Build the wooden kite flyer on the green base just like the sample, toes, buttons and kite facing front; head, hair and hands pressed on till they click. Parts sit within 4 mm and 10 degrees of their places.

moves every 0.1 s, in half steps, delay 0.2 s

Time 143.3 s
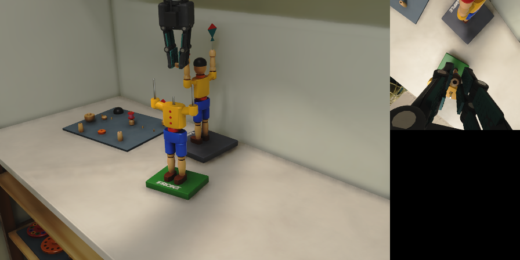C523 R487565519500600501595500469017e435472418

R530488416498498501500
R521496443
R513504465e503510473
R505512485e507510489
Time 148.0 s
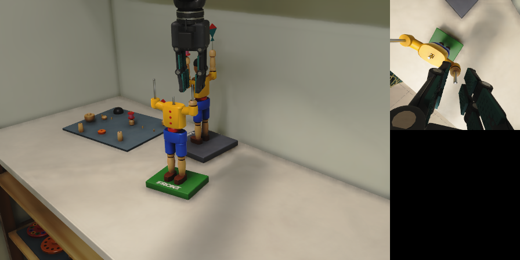C523 R495570495500600500596500472027e438478396

R457466563498516501500e479468553
R448500577499518498500e482472566
R442530584500520500500e486480578
R439548589500522500500e488486588
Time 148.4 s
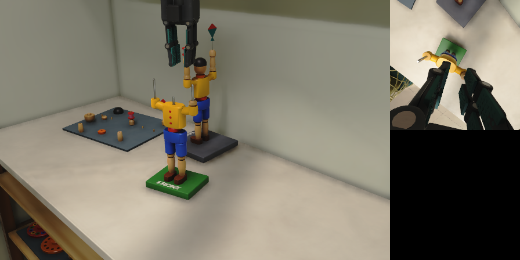C523 R488559506500600500593500463027e433471402

R438558592500522500500
R436558592502522499500
R434556591502522499500
R436556590503522501500e483504598
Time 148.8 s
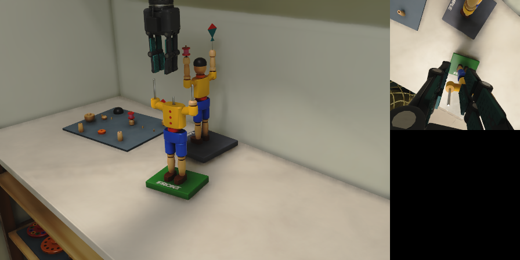C523 R475570526500600499586499448027e430467422

R436558592503522501500e485510597
R438560592502524499500e479512602
R436558592502524499500
R436556592502522499500
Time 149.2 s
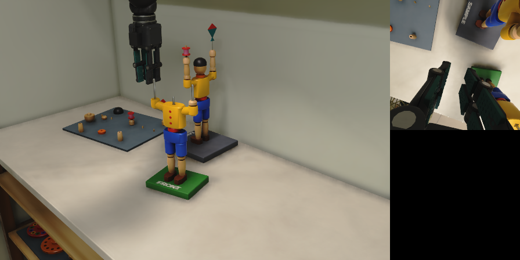C523 R461583546500600499576499435027e425467445

R436556592502522499500
R438558592503522501500e470530597
R438558592503522501500e469536595
R438558592502522499500e463540595
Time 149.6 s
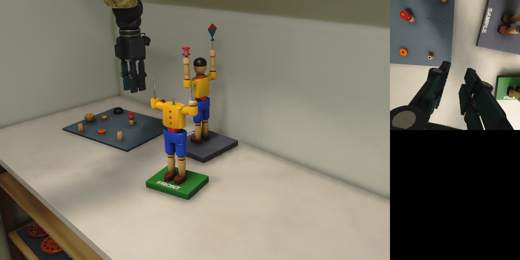C523 R447596567500600499563499422027e418471469

R438558592502522499500
R438556592502522499500
R438556592502522499500
R436558592502524499500
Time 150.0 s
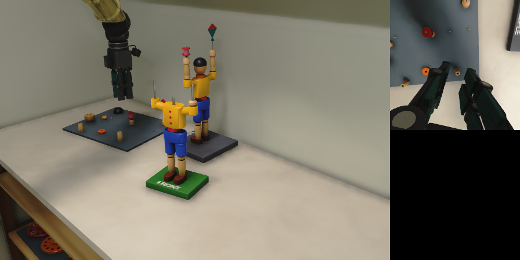C523 R433608587500600499549499413027e410480490

R437558594502524499500e456564583
R439558593502522499500
R443556588502522499500
R444552583502520499500
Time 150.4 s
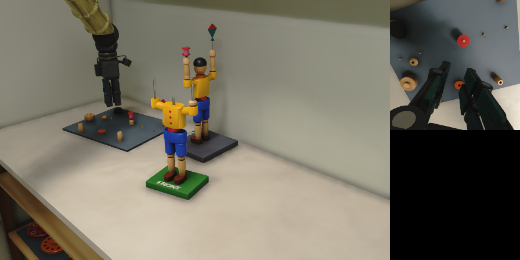C523 R419621608500600499533499406027e399493510

R454542571502516499500
R468532551502512499500
R485524527502508499500
R494520513
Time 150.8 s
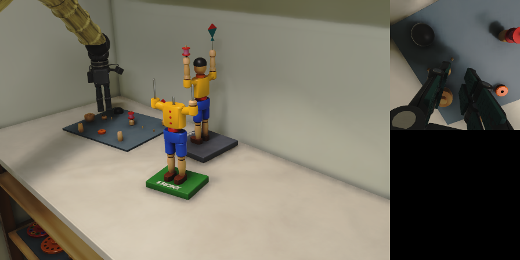C523 R408632625500600499520499402027e389508525

R498514505
R501508502
R502502499
hold
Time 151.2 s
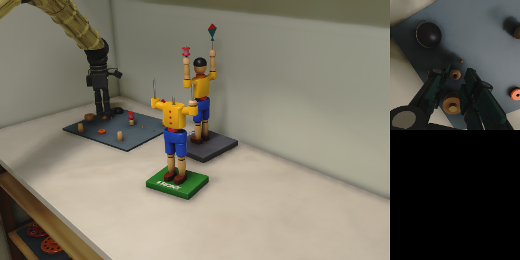C523 R406636628500600499517499402027e387513528

hold
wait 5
R501500497
hold
R500500500
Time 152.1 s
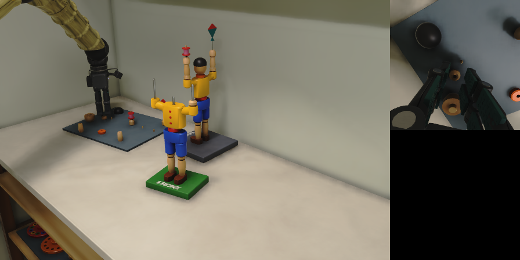C523 R407636627500600499517500402027e387514528

hold
R498506501
R496514500
R494522500
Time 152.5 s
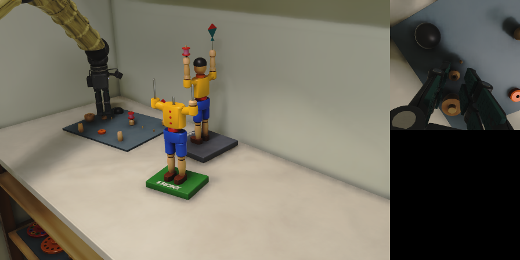C523 R407636627500600499517499402027e387514528

R496522501
R500518500
R502512499
R500506500
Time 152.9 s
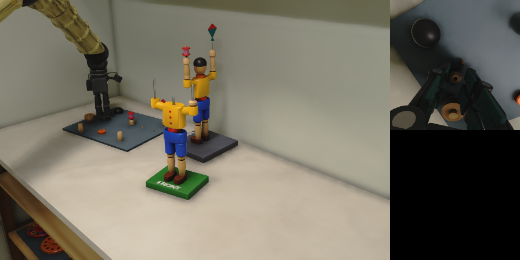C523 R406640627500600499517499402027e387516529

hold
hold
hold
R500500500500500500483
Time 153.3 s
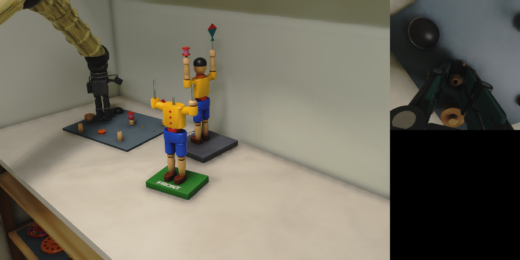C523 R406642627500600499517499402027e387517530

hold
hold
hold
R500490500
R500474500502500499493
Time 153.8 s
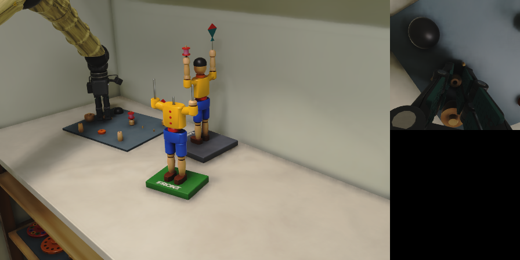C523 R406642627500600499517499402016e387517530

R502452495
R506432487e508454476
R517420470
R529418446
